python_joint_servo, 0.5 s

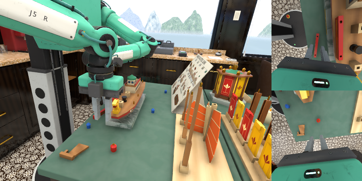R joints 101 78 -124 128 76 -70 -40, 403 -379 961, 0 1 -100, 100 3 0, 23. L joints 63 -8 -107 106 -117 98 13, 270 -117 874, 6 20 -98, 96 -28 0, 27. Torso joints 734. Base. Camera 586 -742 1200, -22 91 -36, 97 25 4
right.servo_j([1.755, 1.358, -2.167, 2.235, 1.334, -1.218, -0.695])
right.gripper.move(0.023)
left.servo_j([1.104, -0.139, -1.861, 1.855, -2.033, 1.711, 0.228])
left.gripper.move(0.027)
torso.move(0.734)
base.move(0.000, 0.000, 0.000)

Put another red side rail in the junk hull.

right.servo_j([1.725, 1.346, -2.176, 2.224, 1.304, -1.189, -0.682])
left.servo_j([1.059, -0.144, -1.903, 1.792, -2.072, 1.669, 0.252])
